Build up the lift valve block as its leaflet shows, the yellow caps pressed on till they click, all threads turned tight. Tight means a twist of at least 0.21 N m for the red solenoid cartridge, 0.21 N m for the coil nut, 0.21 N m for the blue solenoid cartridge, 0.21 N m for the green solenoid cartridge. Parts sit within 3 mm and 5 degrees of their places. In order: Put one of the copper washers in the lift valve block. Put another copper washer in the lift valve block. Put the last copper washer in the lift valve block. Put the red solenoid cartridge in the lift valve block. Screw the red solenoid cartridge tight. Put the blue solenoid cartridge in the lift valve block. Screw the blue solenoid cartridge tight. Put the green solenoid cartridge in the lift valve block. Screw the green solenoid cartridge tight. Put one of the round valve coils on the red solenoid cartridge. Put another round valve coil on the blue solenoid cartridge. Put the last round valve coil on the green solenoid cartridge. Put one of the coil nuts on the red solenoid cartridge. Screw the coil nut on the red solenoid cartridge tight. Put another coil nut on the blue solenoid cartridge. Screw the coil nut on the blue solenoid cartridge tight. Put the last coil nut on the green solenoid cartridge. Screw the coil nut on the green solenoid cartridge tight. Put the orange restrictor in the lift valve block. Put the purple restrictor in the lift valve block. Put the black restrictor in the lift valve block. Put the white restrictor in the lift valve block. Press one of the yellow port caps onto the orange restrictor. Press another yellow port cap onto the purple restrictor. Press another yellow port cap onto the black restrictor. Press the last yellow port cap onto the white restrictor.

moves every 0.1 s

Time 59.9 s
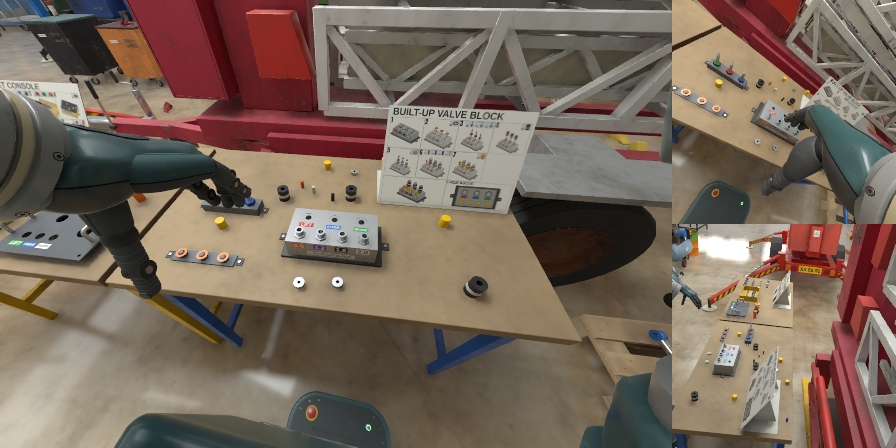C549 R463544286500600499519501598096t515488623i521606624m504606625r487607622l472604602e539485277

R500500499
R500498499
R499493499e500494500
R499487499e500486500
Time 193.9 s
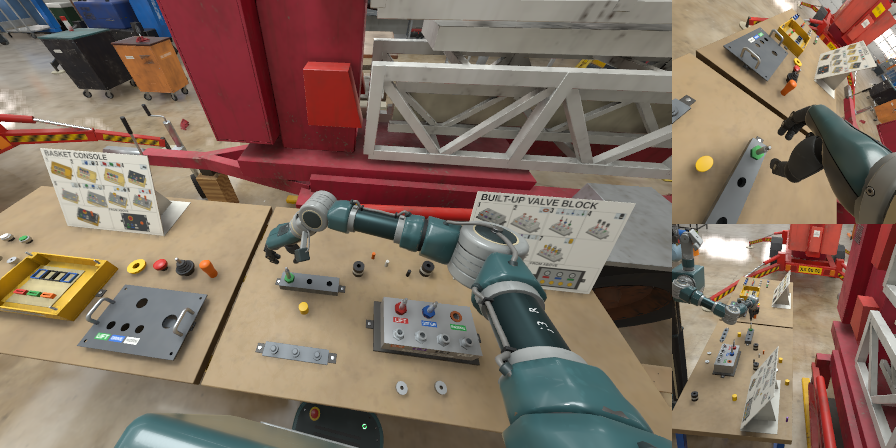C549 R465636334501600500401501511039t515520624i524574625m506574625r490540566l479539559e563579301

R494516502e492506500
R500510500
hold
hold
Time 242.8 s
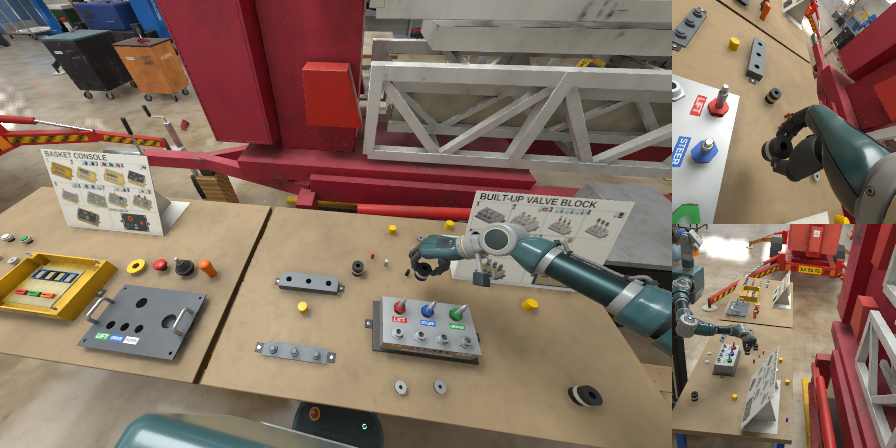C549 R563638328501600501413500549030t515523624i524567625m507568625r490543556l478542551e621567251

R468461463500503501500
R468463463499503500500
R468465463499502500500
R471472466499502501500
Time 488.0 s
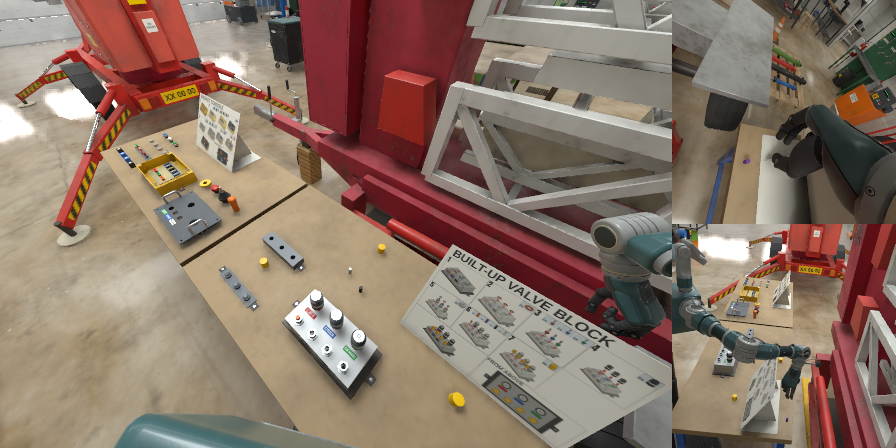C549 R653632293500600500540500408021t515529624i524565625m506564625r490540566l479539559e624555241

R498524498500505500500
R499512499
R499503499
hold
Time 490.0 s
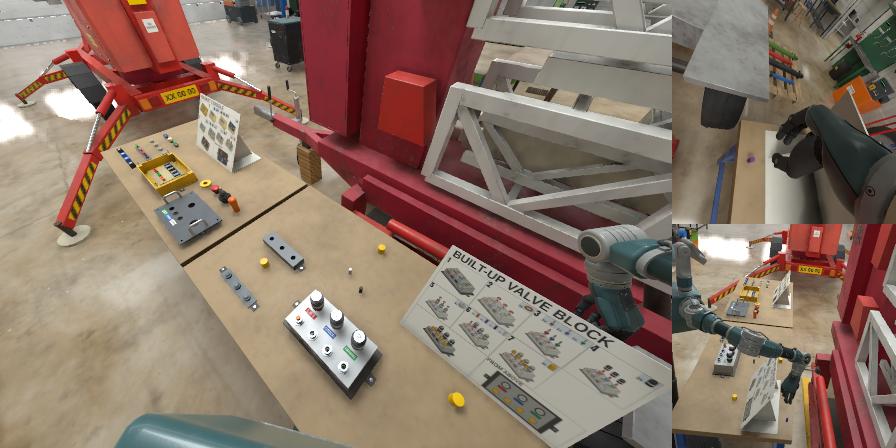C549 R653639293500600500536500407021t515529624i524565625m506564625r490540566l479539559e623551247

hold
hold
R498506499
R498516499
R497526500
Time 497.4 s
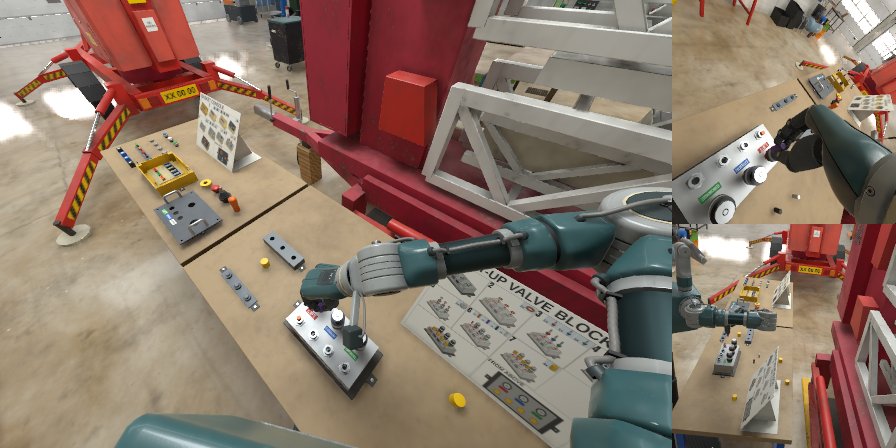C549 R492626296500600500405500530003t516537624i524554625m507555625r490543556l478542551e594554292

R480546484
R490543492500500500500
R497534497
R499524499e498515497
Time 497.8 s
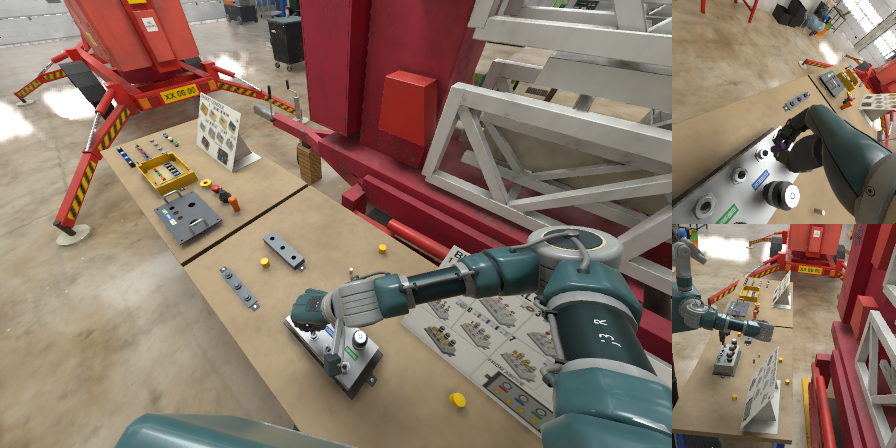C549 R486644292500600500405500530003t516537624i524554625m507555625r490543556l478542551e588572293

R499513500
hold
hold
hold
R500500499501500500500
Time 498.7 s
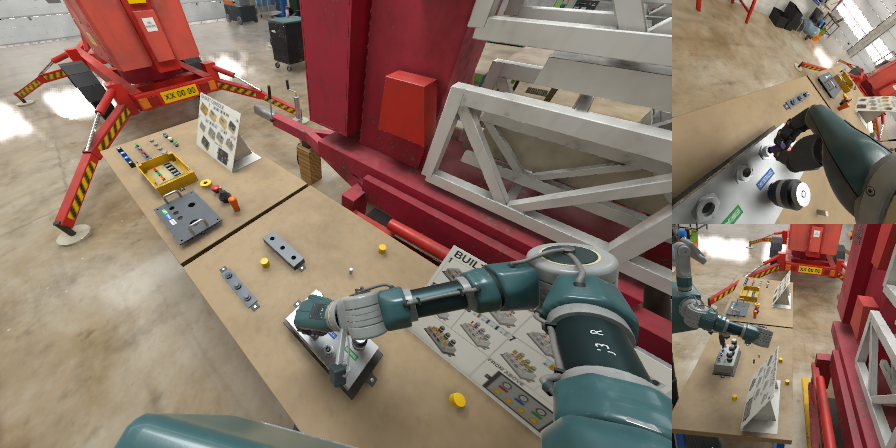C549 R487648291497600505405496530003t516537624i524554625m507555625r490543556l478542551e590577289

R498506499
R498506499
R499505499
R499505499
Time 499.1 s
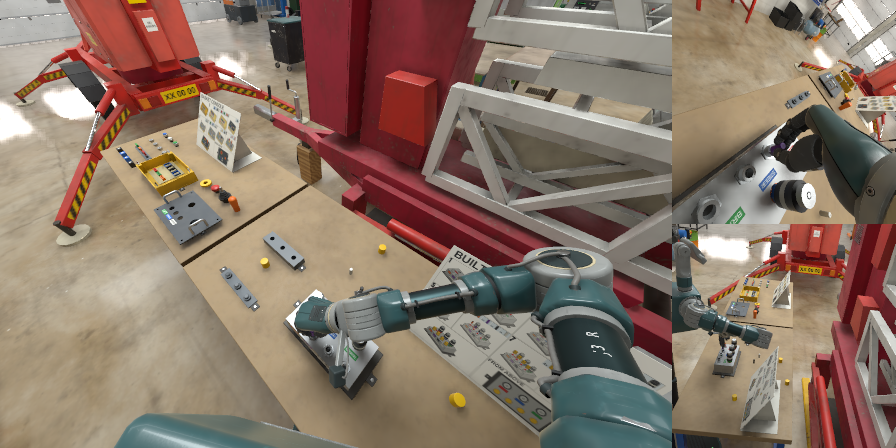C549 R487651291497600505405496530003t516537624i524554625m507555625r490543556l478542551e590579289

R499506500
R499507499
R499506499
R499505499
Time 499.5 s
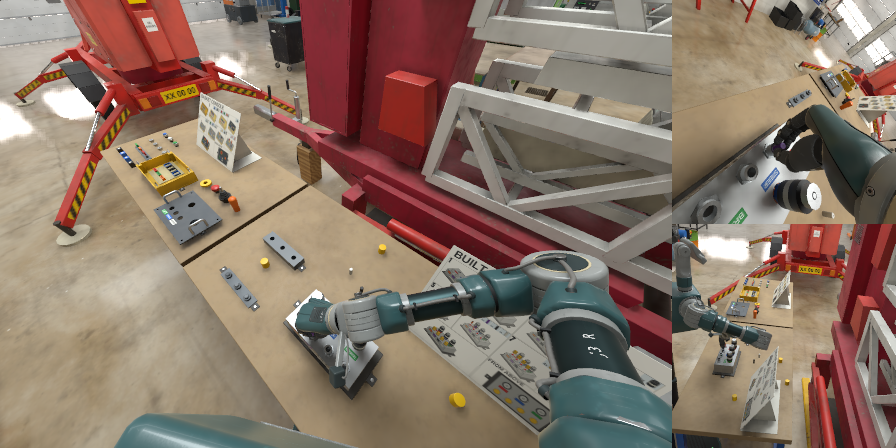C549 R487653291497600505405496530003t516537624i524554625m507555625r490543556l478542551e590580288

R499506499
R499505499
R499503499
R499500499
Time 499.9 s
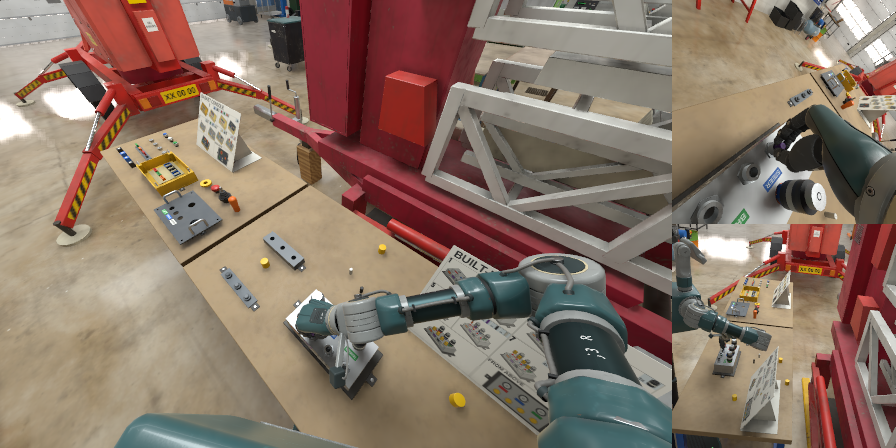C549 R487655291497600505405495529003t516537624i524554625m507555625r490543556l478542551e590582288

hold
hold
Rt501511497m499492496
hold
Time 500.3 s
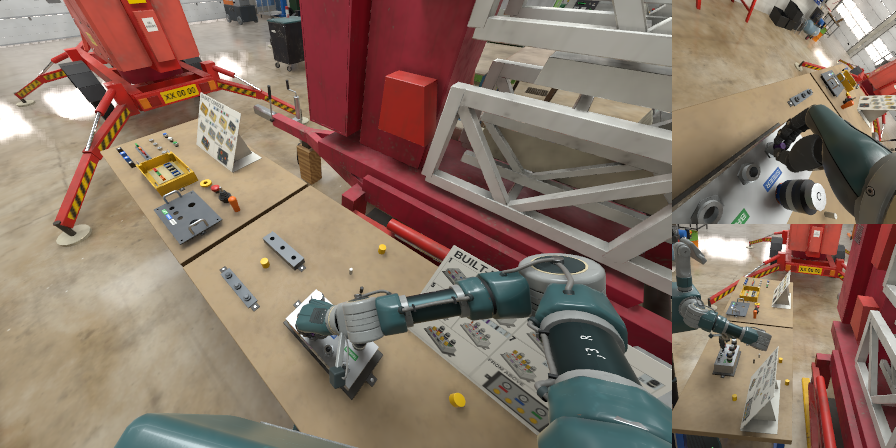C549 R487655291497600505405496530003t516537624i524554625m506555625r490543556l478542551e590581288

hold
R499499499t500509497i499495498m500494497
Rt500503499i500498499m500498499
R499499499t500499500i500501500m500501500
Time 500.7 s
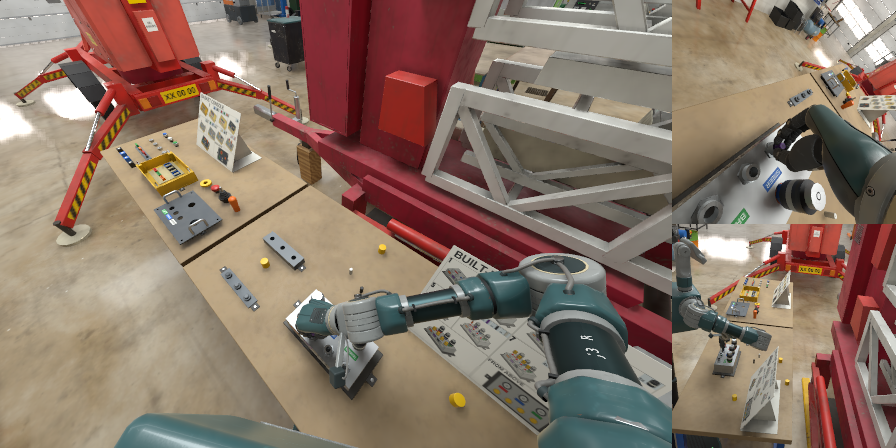C549 R487655291497600505405496530003t516537625i524555625m506555625r490543556l478542551e590581288

R499499499t500499500
Rt500498500i499502500m500502500
R499498499t500498500i500502500m500503500
Rt500495500i500506500m500506500r500499501l500500501
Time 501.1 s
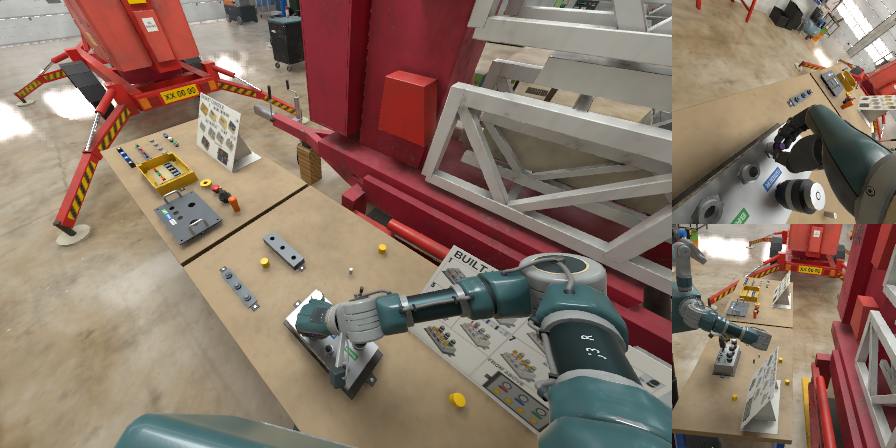C549 R487654291497600505405496530008t516534625i524557625m506557625r490543556l478542551e590581288

R499497499t499494500i500508500m500509500r500498504l500499504
R499491499m500507500r500499503l500499503
R499484499m500503500r500499506l501498505
R499475499l500500503
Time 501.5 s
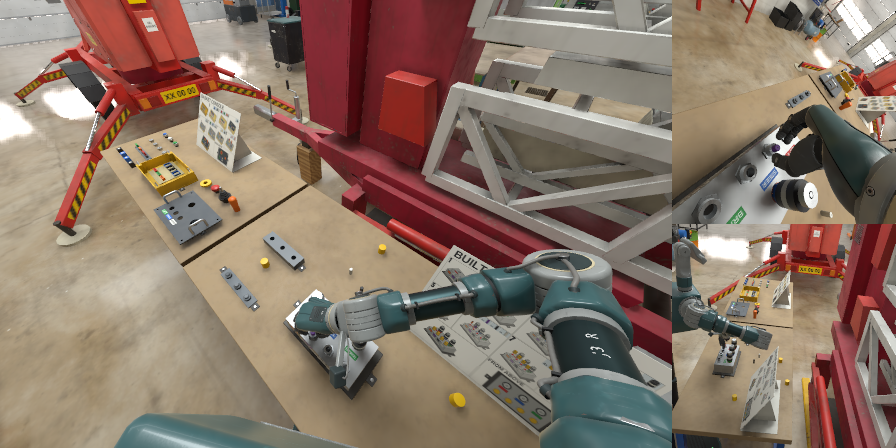C549 R487650291497600505405496530022t515529625i524565625m506565625r490541560l478540555e590579288

R498470499l500500503
R498471499r500500502
R499476499r500500502l501500501
R499486499l501500501
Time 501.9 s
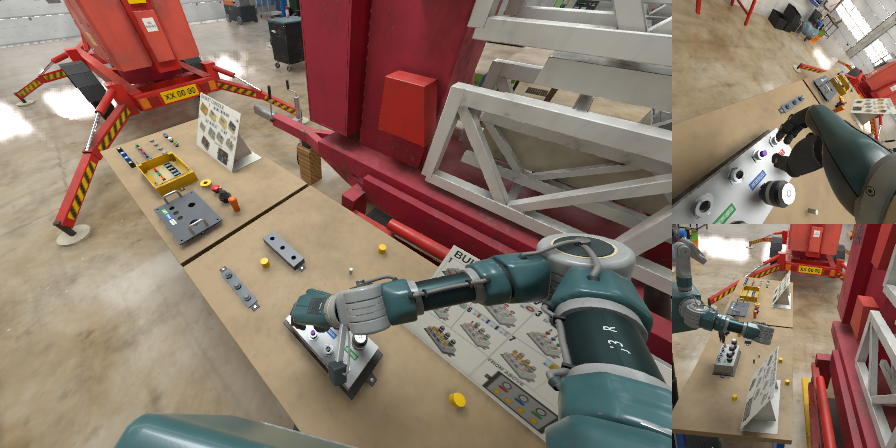C549 R487638291497600505405495530022t515528625i524565625m506565625r490541564l478540558e591571291

Rr500500502
Rr500499501l500499501
hold
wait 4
R499501499
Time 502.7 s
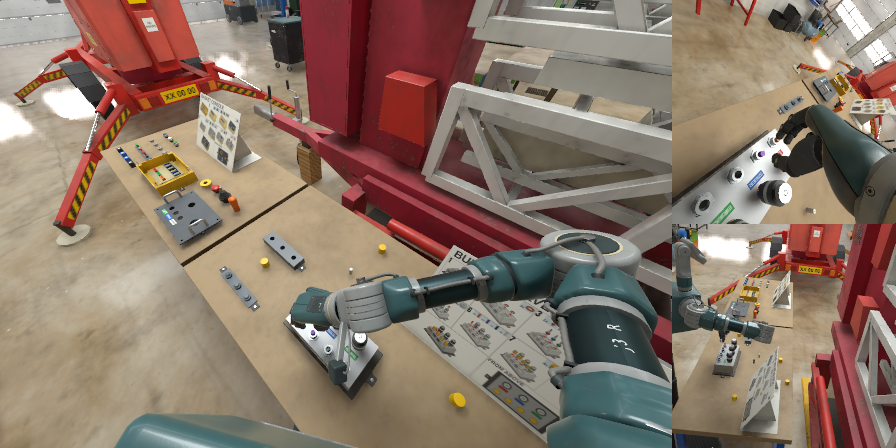C549 R487638291497600505405496530022t515528625i524565625m506565625r490540566l478539559e591570291

hold
hold
hold
B501502499
B502508494
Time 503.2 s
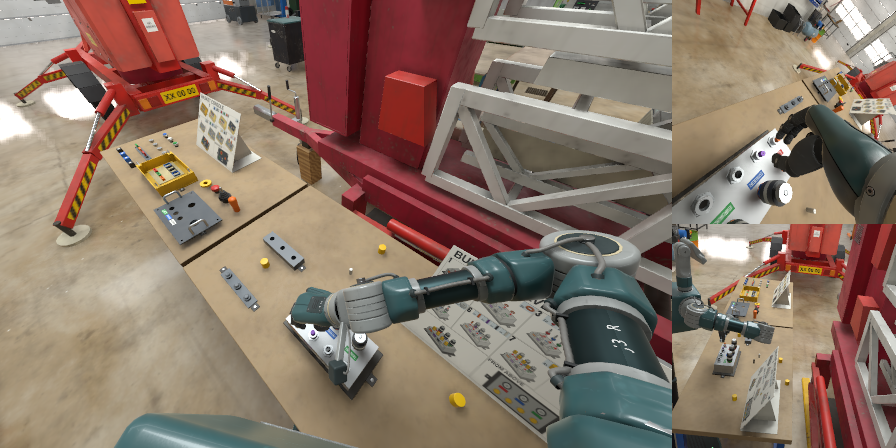C549 R487638291497600505405495530022t515528625i524565625m506565625r490540566l478539559e591571291

B505516487
B508526480
B511534474
B513542468
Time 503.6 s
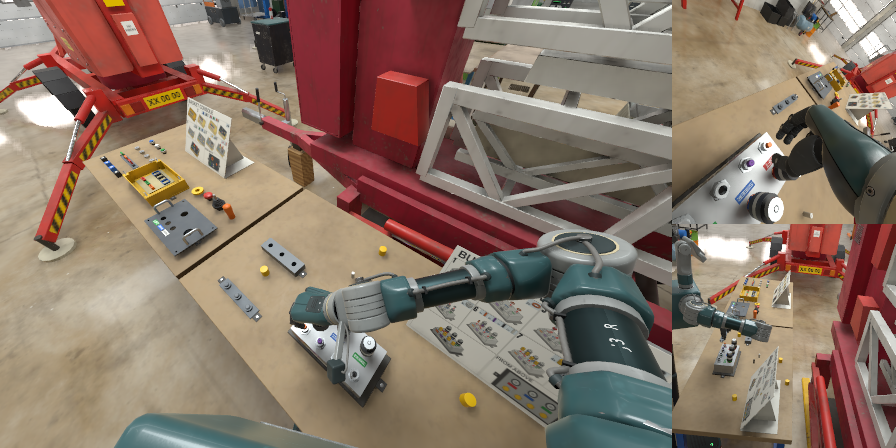C549 R486638291497600505405496530022t515528625i524565625m506565625r490540566l478539559e591571292

B516548463
B518553459
B519557455
B520560453
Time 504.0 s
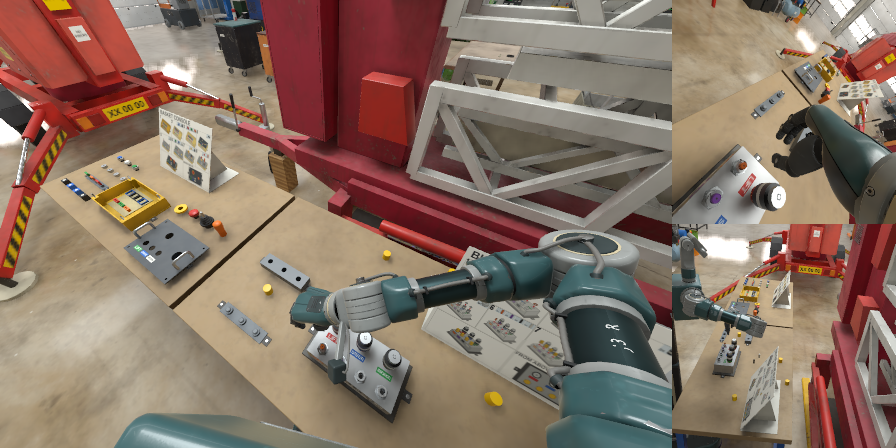C549 R487638291497600505405496530022t515528625i524565625m506565625r490540566l478539559e593571291

B522563451
B523564450
R499500500 B522564449
B521563450
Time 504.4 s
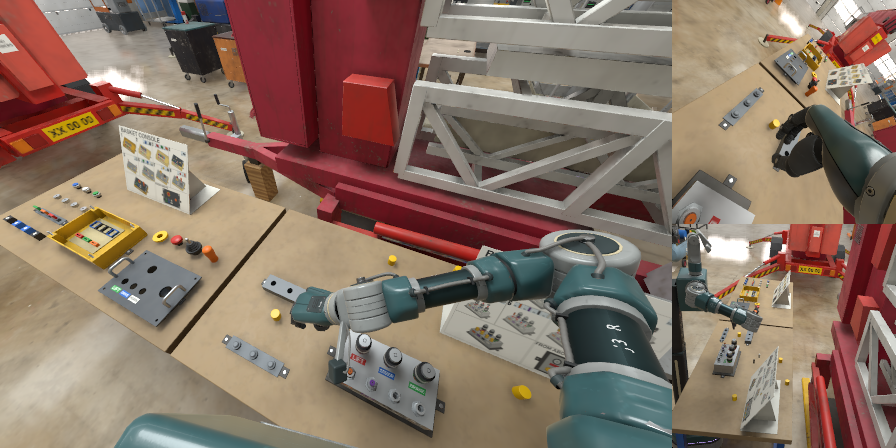C549 R487638291497600505405496530022t515528625i524565625m506565625r490540566l478539559e593570291

B521560453
B520556456
B517552460
B515546464
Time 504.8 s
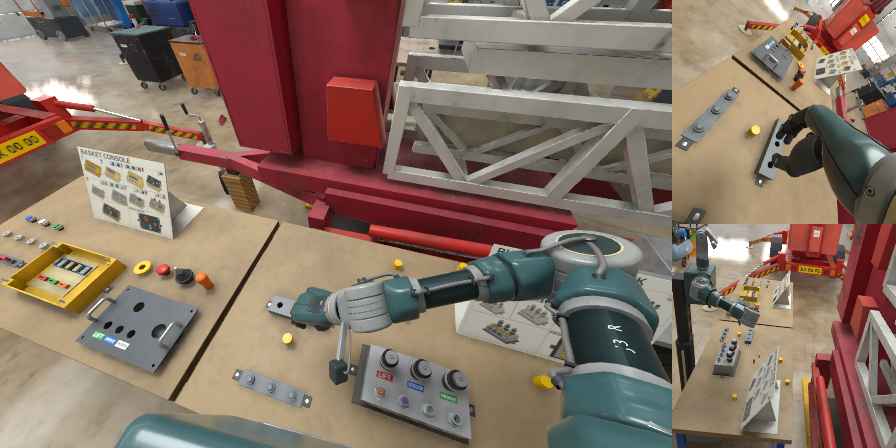C549 R487638291497600505405496530022t515528625i524565625m506565625r490540566l478539559e593570290

B513540469
B510532474
B507524481
B505516488
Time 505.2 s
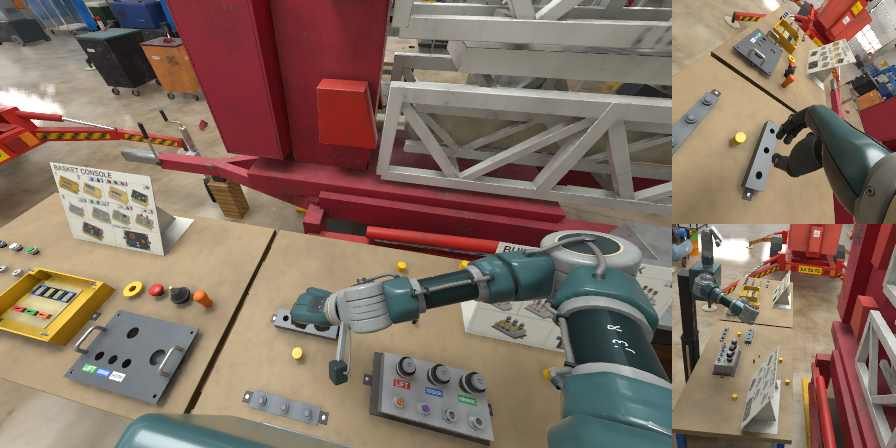C549 R488638291497600505405496530022t515528625i524565625m506565625r490540566l478539559e593570290

B502508494
hold
hold
hold
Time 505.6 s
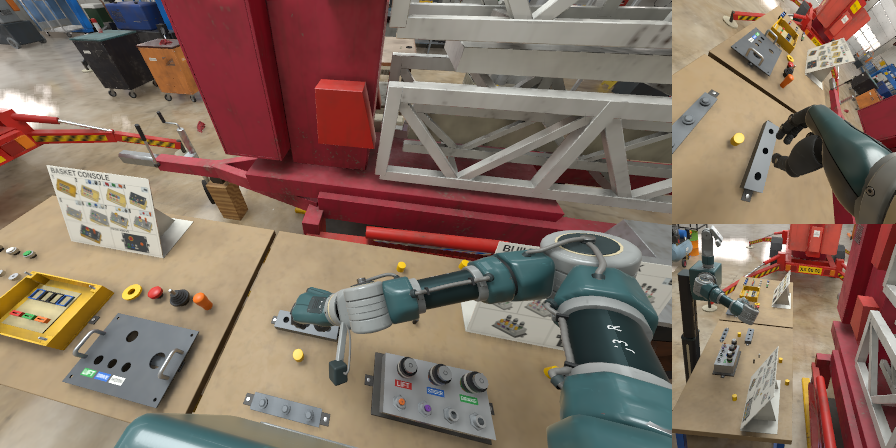C549 R487638291497600505405496530022t515528625i524565625m506565625r490540566l478539559e591571291

hold
hold
hold
hold
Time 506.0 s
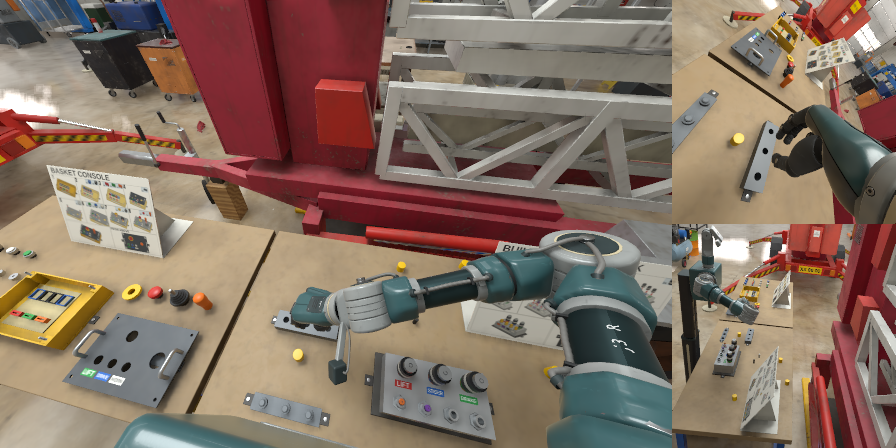C549 R487638291497600505405496530022t515528625i524565625m506565625r490540566l478539559e591571291

hold
R510498501t500501500
R523497504
R539503506499499500500
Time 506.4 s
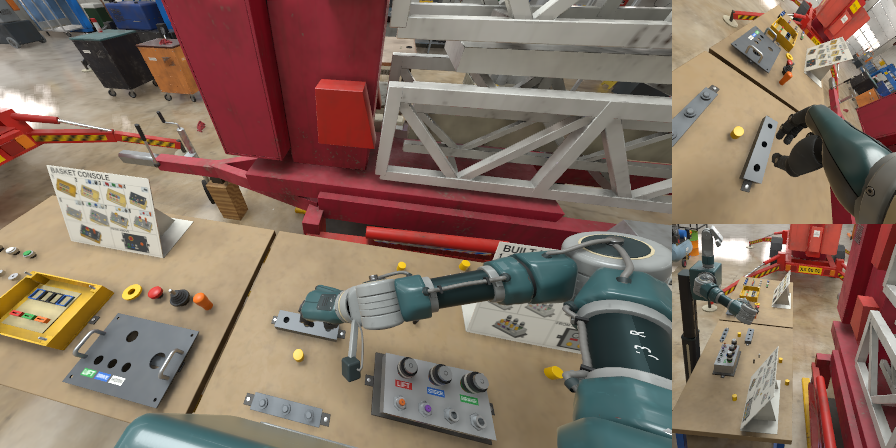C549 R494637292497600505405496529021t515529625i524565625m506565625r490540566l478539559e596568288

R551510509499499499500
R558515511499499499500e534470467
R559518511499499499500
R558519511499499499500e521472473
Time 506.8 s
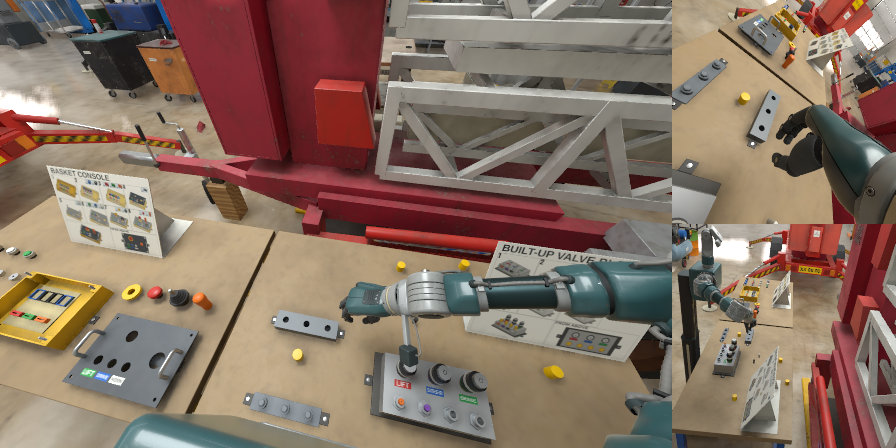C549 R519644297498600503404497528021t515529625i524565625m506565625r490540566l478539559e610556274

R556520510498499498500
R550518510
R543515511e518510470
R540516510500499498500e531543446
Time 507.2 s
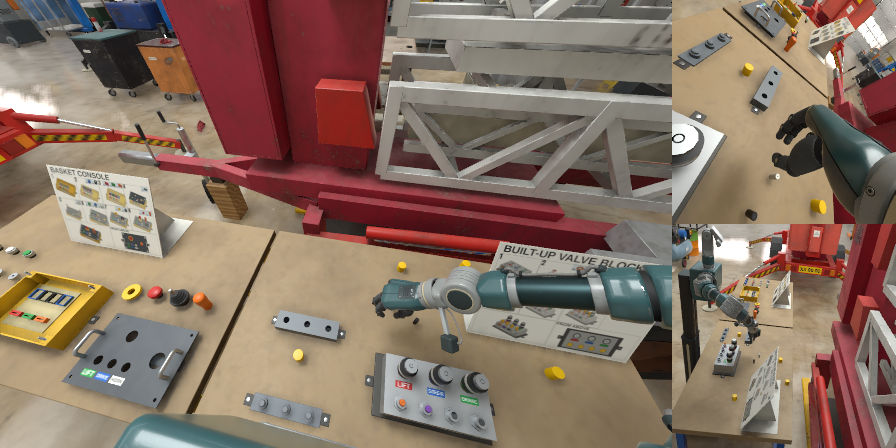C549 R541651301499600501404499528021t515529625i524565625m506565625r490540566l478539559e616548266

R549520503e524544446
R549522507499498499500e512530464
R543524507e505521479
R531522507e501514491
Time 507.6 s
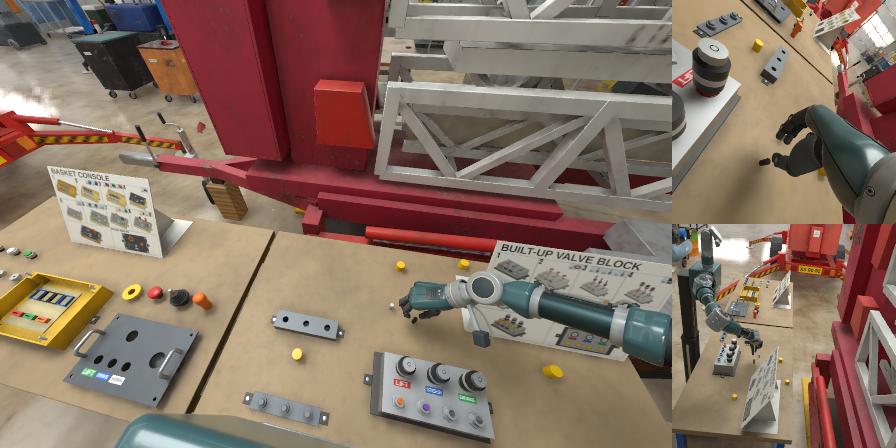C548 R560662305500600500403500526021t515529625i524565625m506565625r490540566l478539559e621563251

R516520504e499511498
R505517501e497510504
R500510499
hold
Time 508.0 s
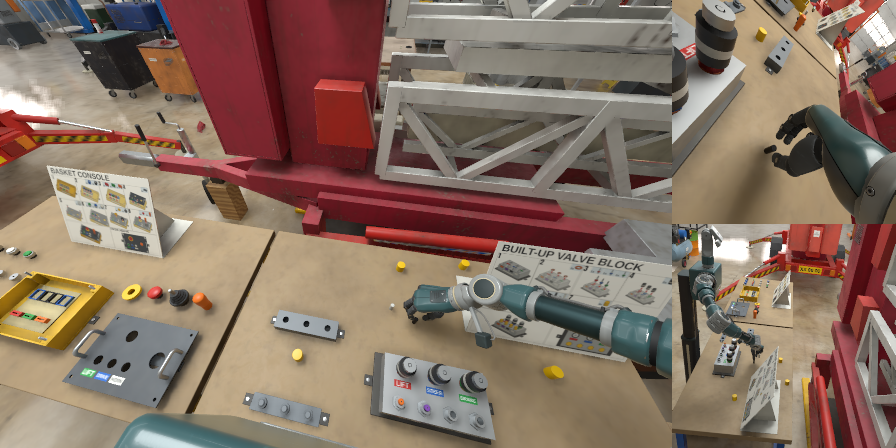C549 R563667306500600500403500525021t515529625i524565625m506565625r490540566l478539559e621566251

hold
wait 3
R499498499
hold
hold
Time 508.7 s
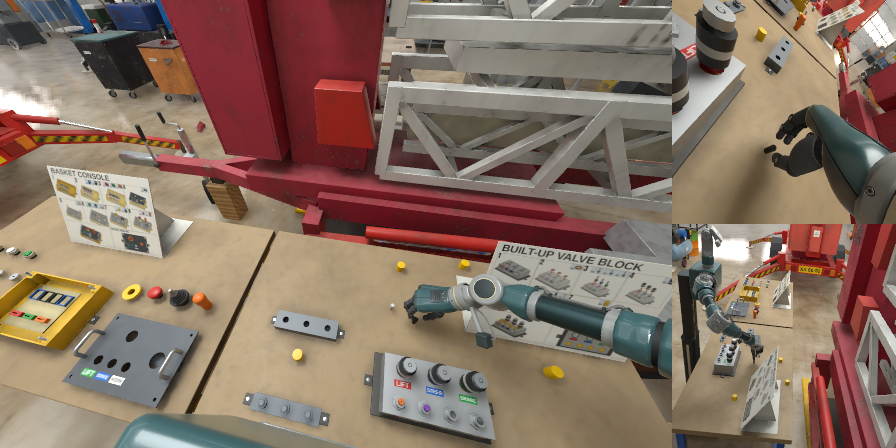C549 R563667306500600500403500525021t515529625i524565625m506565625r490540566l478539559e621566251

R498500499
R497504499
R497508498
R498510498
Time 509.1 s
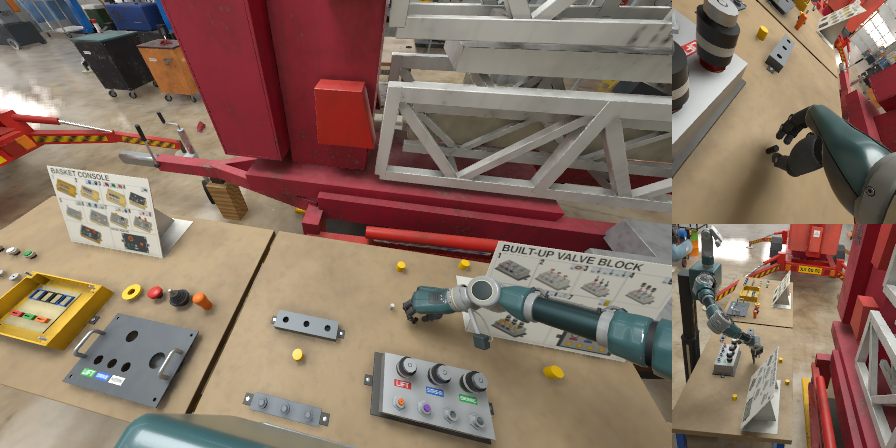C549 R563669305500600500403500525021t515529625i524565625m506565625r490540566l478539559e621567252

R498510499
R498508499
R498505499t500504500i500497500m500497500
R499504499t500506500i500495500m500495500
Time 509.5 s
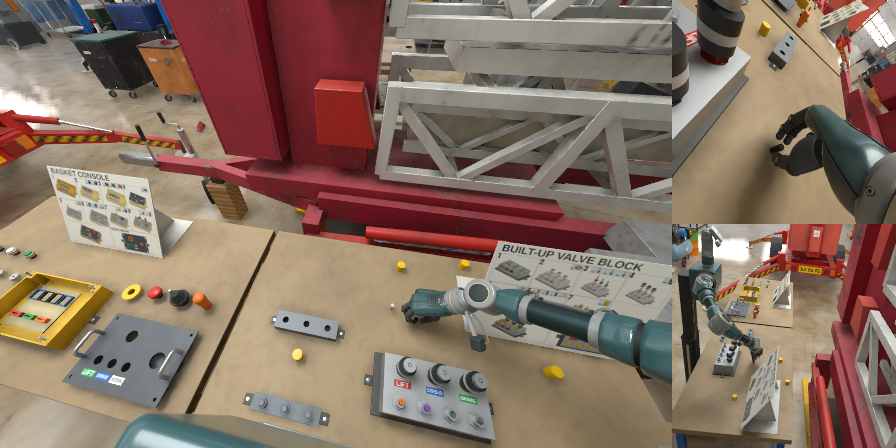C549 R562673305500600500403500525018t515531625i524564626m506563625r490540566l478539559e620569252

Rt500506500i500495500m500495500
Rt500505500i500494500m500495500
Rt500505500i500494500m500495500
Rt500505500i500494500m500495500
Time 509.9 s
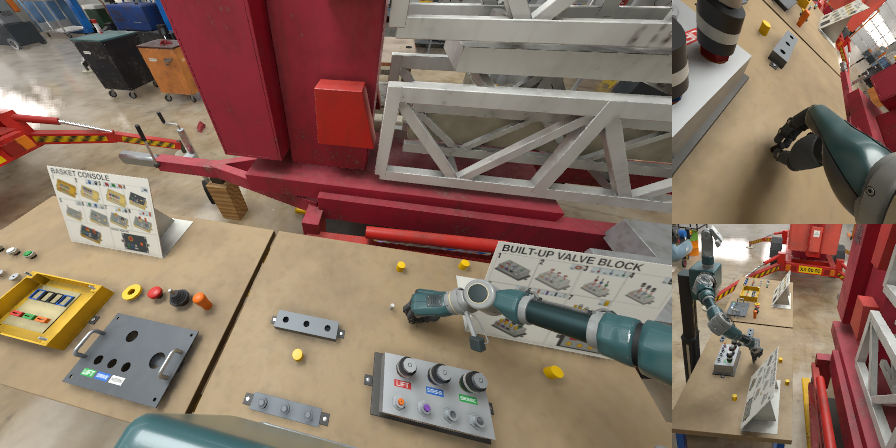C549 R562673305500600500403500525006t515537625i524557626m506558626r490540566l478539559e620570253

R499500499t500501500m500499500
Rt500506498i499498499m500498499
Rt501512496i499496498m500496498r500500498l501500498
R499498499t501516494i498495497m500494497r500500497
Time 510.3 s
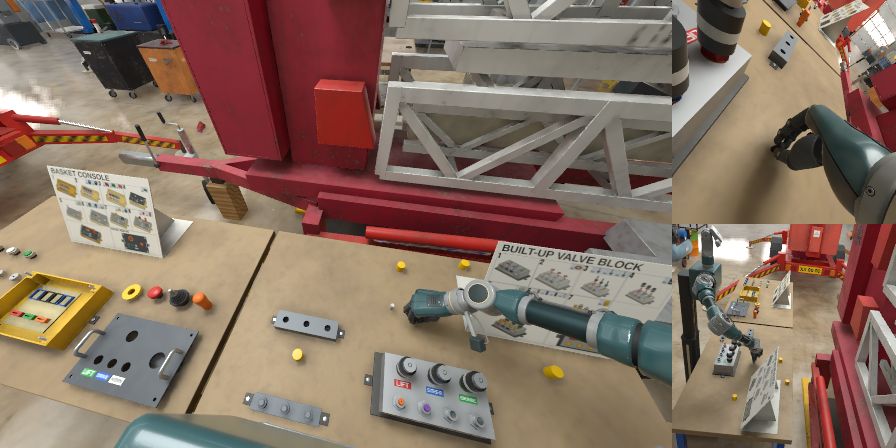C549 R563673305500600500403500525004t515538625i524556626m506557626r490540565l479539558e620570253

R499487499500499500500t501514495r500500497l501501497
R501475497500497500500i498492497m500493496r500500497
R506462492500495500500r500500497l501500498
R511454485500492500500r500500497l500500498e511476474
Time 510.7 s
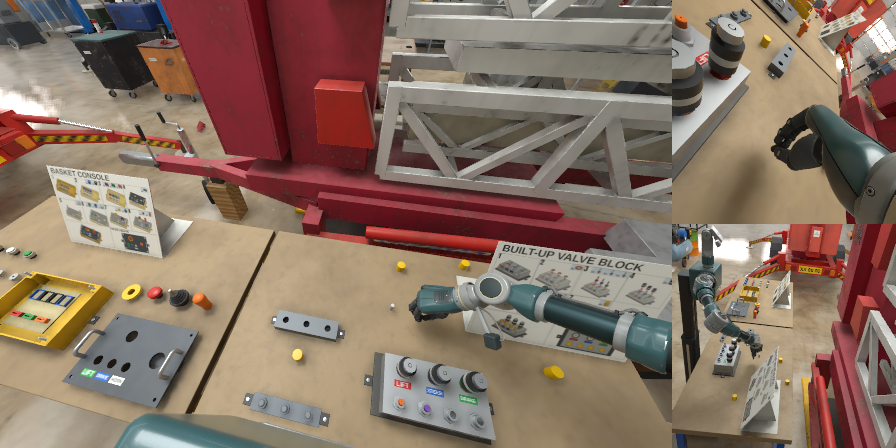C549 R565661303500600500402500520003t515539624i524556625m507557625r490540561l479540555e622565248

R517453477500490500500e511476466
R520457470499488499500m499493497r500501497l500500498e509481461
R521463463499487499500
R519467458499486500500i498493498r500501498l500501498
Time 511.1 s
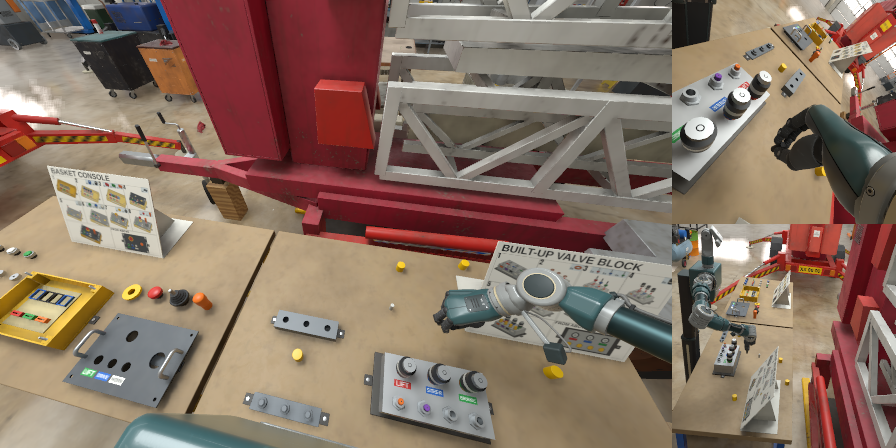C549 R574644290500600501400500502002t515539624i524556625m506557625r490541558l479540553e626556231

R513472453499486500500
R506476450499486500500r500501499
R496481447499486500500
R488486447499487500500
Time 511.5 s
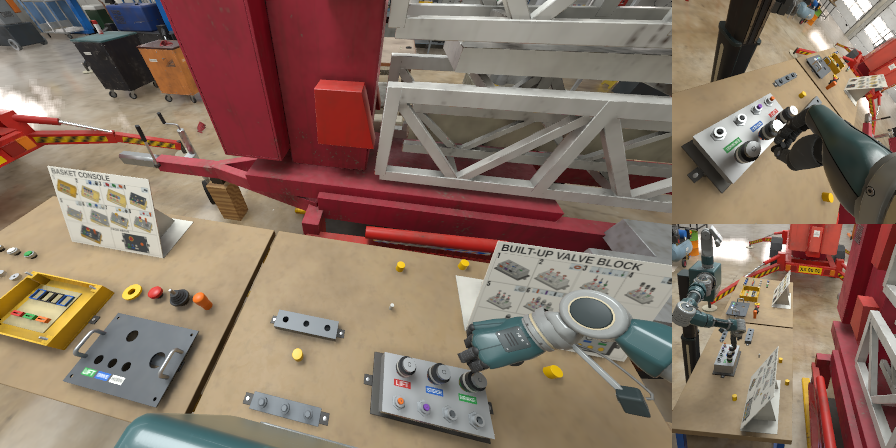C548 R575634269500600500402500482003t515539624i524556626m506557625r490542557l478541552e625553211

R480497449499488500500r499501499l500501499
R475508455499489500500e493499477
R479520468499492500500
R487528482499494500500
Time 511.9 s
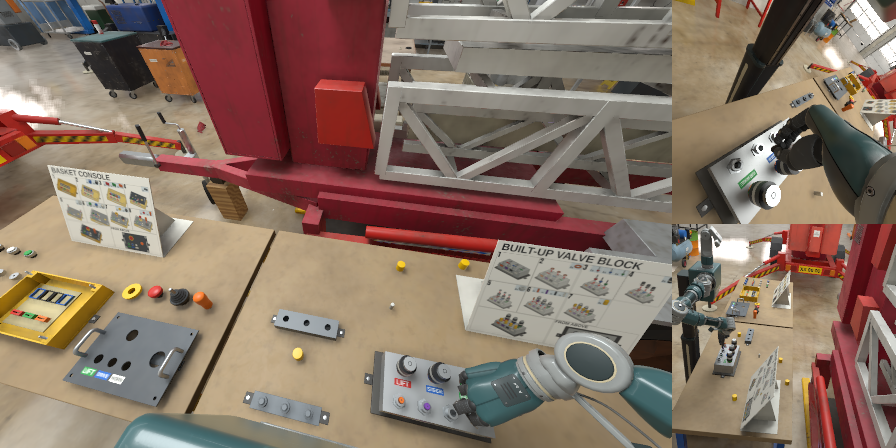C548 R567638253500600500405500468003t515539624i524556626m506557625r490542556l478542551e624552202

R493526493
R497519498500499500500
R499510499
R499503499
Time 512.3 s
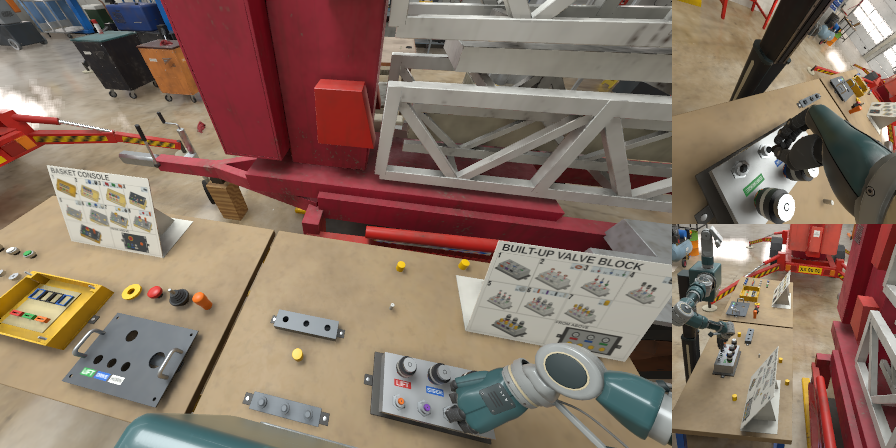C548 R566645251500600500406500466003t515539624i524556626m506557625r490542556l478542551e625553207

hold
hold
hold
R499502500498500503500
R499504500496500506500
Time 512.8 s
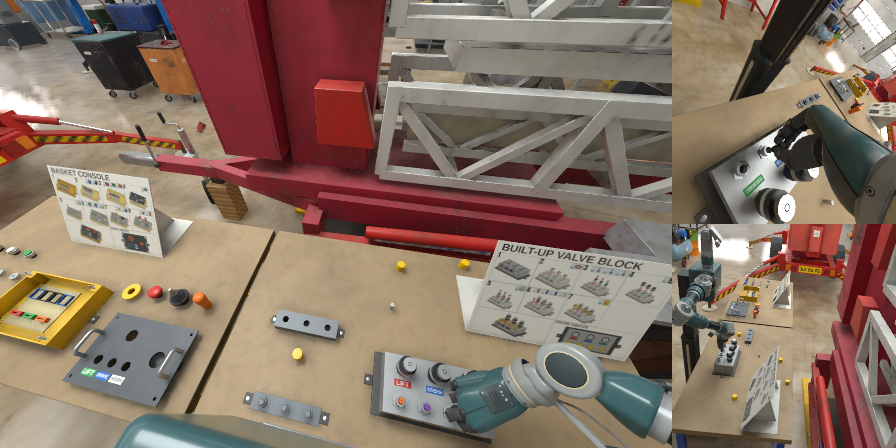C548 R566646251498600499406498467003t515539624i524556626m506557625r490542556l478542551e625554207

R499505500
R499505500
R498505499
R498506499
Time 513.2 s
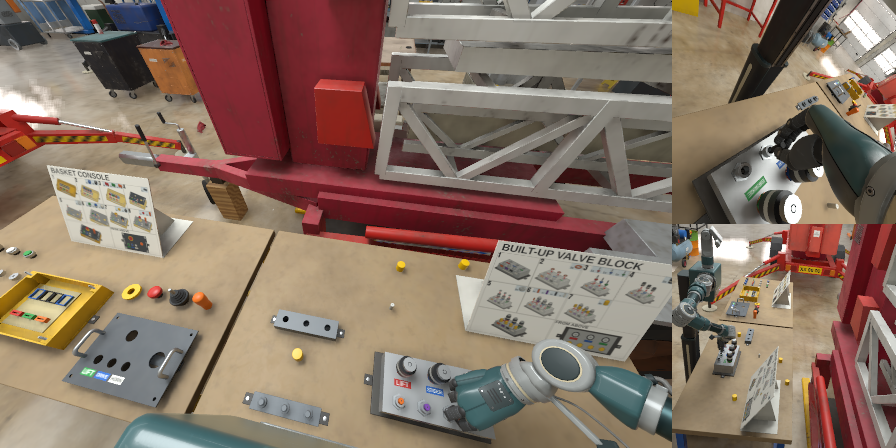C548 R566648251494600496406493467003t515539624i524556626m506557625r490542556l478542551e625554210

R499506499
R499505500
R499505500
R499505500
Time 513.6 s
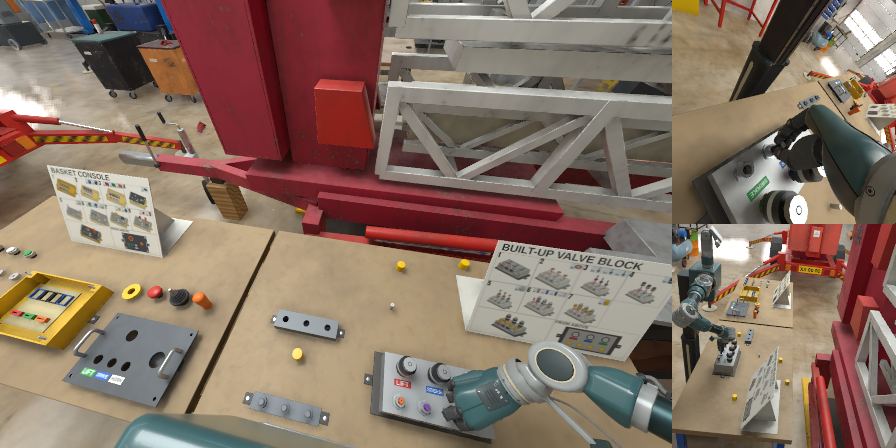C548 R566650251494600496406493467003t515539624i524556626m506557625r490542556l478542551e626555212

R499505499
R498506499
R498506499
R499505500
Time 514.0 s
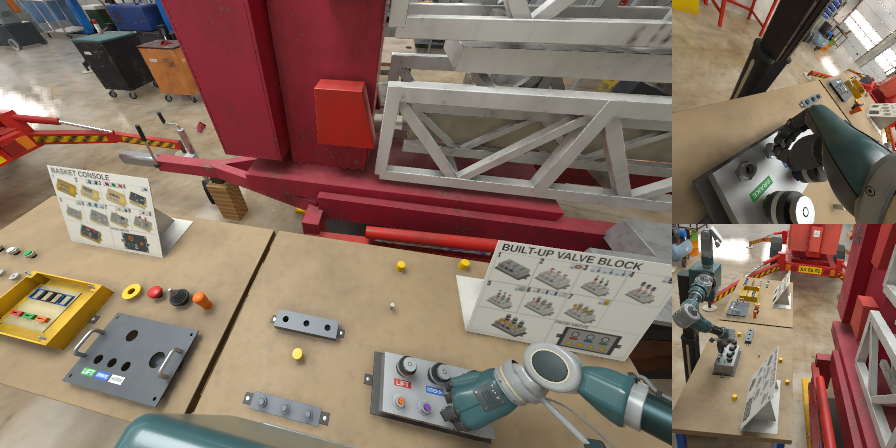C548 R566653251494600496406493467003t515539624i524556626m506557625r490542556l478542551e626556214

R499505500
R499505500
R499504500i498492497r500501500
R499499500
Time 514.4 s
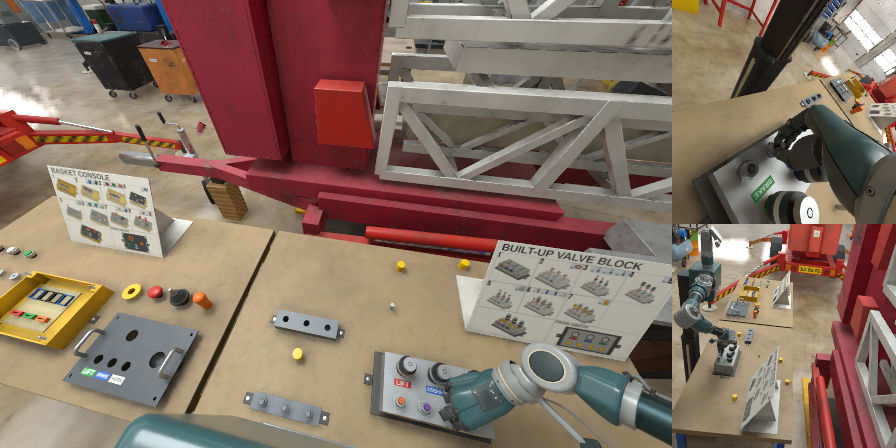C548 R566654251494600496406493467002t515539624i524556626m506556624r490543556l478542551e626556215

hold
hold
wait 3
Rt501507498i499495498m500497499
R499499500t500501500i500499500m500499500
